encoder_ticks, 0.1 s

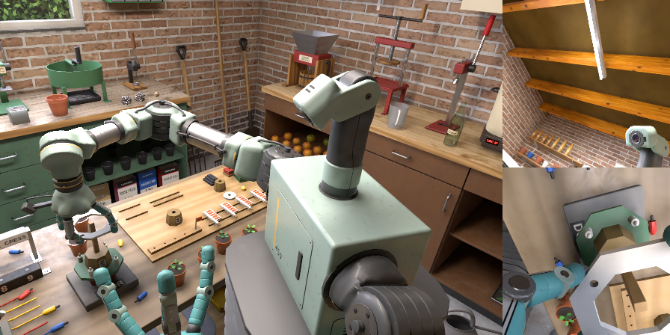R joints 101 50 -98 94 -120 111 -65, 519 -311 217, -1 -2 -100, -30 -96 2, 91, tips 0 -10 146, 66 37 146, -65 37 146. L joints 15 22 -10 135 -30 34 -89, 340 117 474, 5 -56 83, -6 82 56, 142, tips 0 82 147, 71 -41 147, -71 -41 147. Torso joints 400. Base. Camera 340 469 813, -27 -84 -48, -96 28 5
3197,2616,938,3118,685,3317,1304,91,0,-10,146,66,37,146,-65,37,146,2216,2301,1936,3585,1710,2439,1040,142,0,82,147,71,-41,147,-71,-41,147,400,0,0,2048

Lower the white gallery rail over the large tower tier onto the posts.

3112,2616,945,3123,664,3234,1352,76,0,-8,145,58,35,148,-57,34,148,2215,2301,1937,3586,1710,2439,1040,142,0,82,147,71,-41,147,-71,-41,147,400,0,0,2048
